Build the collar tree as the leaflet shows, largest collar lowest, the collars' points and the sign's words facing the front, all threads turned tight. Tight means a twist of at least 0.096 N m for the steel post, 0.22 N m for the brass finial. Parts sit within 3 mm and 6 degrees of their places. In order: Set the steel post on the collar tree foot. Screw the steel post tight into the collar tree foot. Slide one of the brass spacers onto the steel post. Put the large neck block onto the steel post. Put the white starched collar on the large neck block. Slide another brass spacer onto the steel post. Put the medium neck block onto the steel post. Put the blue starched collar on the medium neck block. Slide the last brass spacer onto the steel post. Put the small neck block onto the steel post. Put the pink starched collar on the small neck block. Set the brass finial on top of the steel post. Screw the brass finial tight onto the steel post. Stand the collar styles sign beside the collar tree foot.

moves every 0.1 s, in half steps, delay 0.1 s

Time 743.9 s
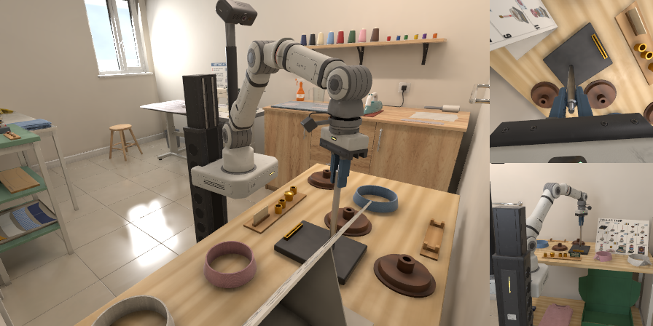C521 R557569396501600499479501598016e518498480

R500500500502614502500
R500500502502614502500
R500500502502614502500
R500500502502588502500
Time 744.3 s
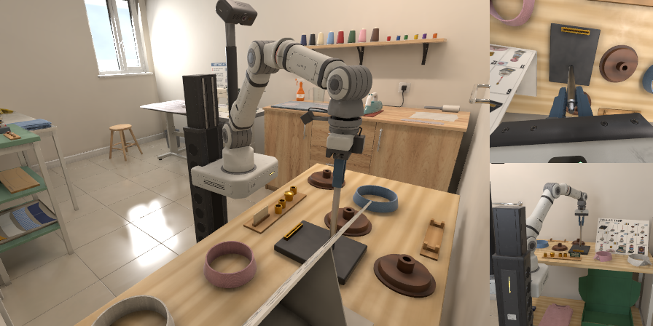C521 R557569396501600499558500582016e518498480

R500500502502544502500
hold
hold
R500500500500500500510
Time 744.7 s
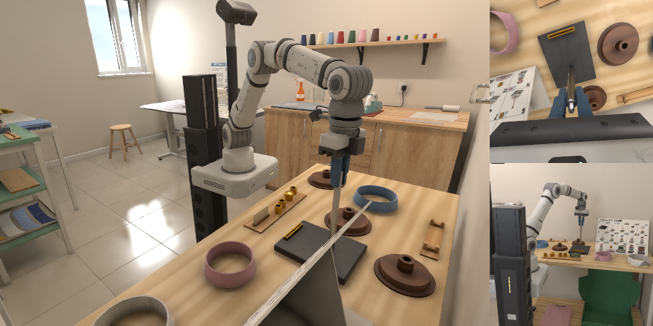C521 R557570396500600500579500561016e518498480

R500500500500500500508
hold
hold
R500500502500492500500
R500500500500454500500
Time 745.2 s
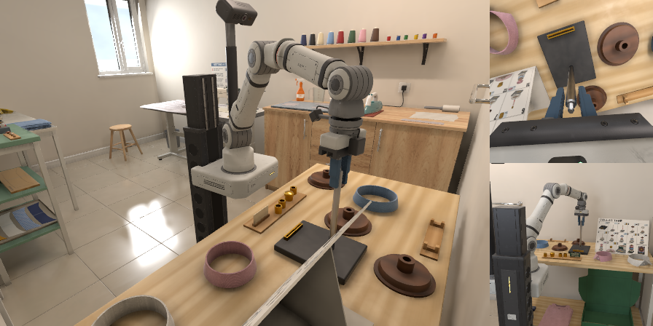C521 R557570396500600500579500561024e518498480

R500500500500412500500
R500500500500392500500
R500498500502388500500
R500498500502386500500
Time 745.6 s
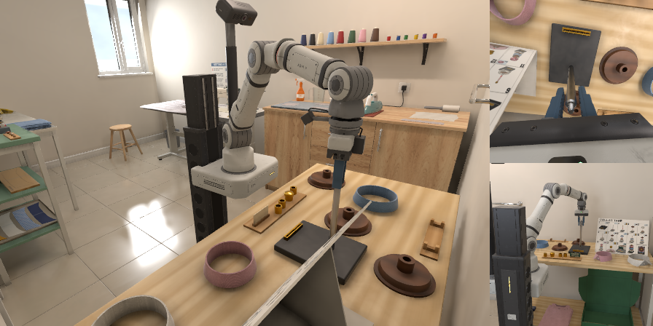C521 R557570396500600499538501593024e519498480

R500500500500386498500
R500500500500386498500
R498498500500386500500
R500500500502386500500
